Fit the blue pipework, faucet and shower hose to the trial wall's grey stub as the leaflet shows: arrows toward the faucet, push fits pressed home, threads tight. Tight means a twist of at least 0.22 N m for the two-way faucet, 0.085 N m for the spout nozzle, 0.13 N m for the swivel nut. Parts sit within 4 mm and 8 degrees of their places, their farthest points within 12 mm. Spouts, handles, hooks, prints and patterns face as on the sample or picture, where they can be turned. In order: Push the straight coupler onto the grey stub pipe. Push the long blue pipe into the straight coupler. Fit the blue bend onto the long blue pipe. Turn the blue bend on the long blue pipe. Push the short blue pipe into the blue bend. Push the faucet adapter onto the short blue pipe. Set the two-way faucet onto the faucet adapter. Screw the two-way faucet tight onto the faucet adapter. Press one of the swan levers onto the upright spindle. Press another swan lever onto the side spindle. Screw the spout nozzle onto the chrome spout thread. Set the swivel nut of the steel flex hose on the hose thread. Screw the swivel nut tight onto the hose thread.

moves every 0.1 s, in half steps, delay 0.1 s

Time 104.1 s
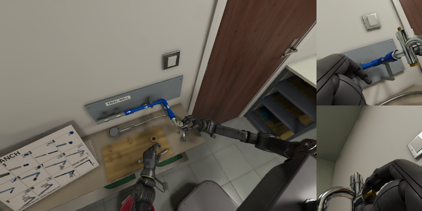C554 R530664334413492451482413545019t512524604i520556605m505556605r492536547l482535543e640685322 L498674307534562571518570430025t513487604i513435605m505464562r492466555l482467550e481653187

R497498510
R497498510
R497498508
hold
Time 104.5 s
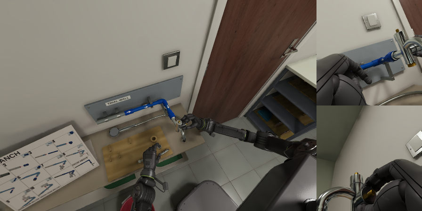C554 R529664336413492451482413545019t512524604i520556605m505555604r492536547l482535543e639685323 L498674308534562571518570430025t513487604i513435605m505464562r492466555l482467550e481653187

hold
R501498502
hold
hold
R500502500496500510500
